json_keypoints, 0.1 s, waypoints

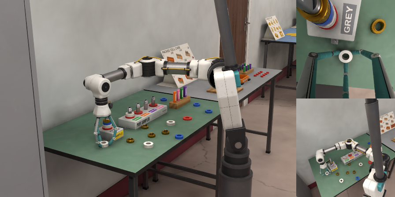R 646 43 13, 0 0 -100, -67 74 0, 42, tips 0 -28 199, 24 14 199, -23 14 199. Base. Camera 182 1844 795, 13 -95 -29, -99 -13 -2
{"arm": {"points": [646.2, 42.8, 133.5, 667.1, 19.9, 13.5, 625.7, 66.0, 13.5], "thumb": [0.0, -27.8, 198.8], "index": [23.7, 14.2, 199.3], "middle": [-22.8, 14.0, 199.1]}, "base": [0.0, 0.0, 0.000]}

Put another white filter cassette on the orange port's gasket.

{"arm": {"points": [646.2, 42.8, 141.5, 662.3, 25.2, 21.5, 630.5, 60.6, 21.5], "thumb": [0.0, -18.2, 196.3], "index": [10.5, 5.9, 195.5], "middle": [-11.0, 5.7, 195.3]}, "base": [0.1, -0.1, 0.000]}
